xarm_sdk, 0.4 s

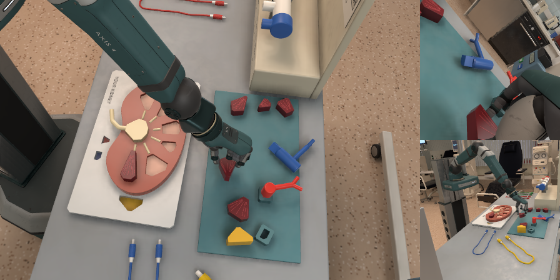R 718 67 916, 5 -15 -99, 96 29 0, 22, tips 15 18 125, 15 67 126, 6 44 63. Camera 779 -253 1664, -15 42 -90, 90 44 5
arm.set_servo_cartesian([717.9, 66.5, 915.6, 179.8, 9.0, 106.9])
arm.set_gripper_position(198)
arm.move_thumb(14.5, 18.0, 124.6)
arm.move_index(14.8, 66.8, 125.5)
arm.move_middle(6.4, 44.0, 62.8)

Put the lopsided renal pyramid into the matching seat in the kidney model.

arm.set_servo_cartesian([625.5, 94.3, 928.3, 180.0, 6.0, 106.5])
arm.set_gripper_position(65)
arm.move_thumb(14.9, 26.9, 123.6)
arm.move_index(16.0, 58.0, 123.6)
arm.move_middle(6.4, 44.0, 62.7)
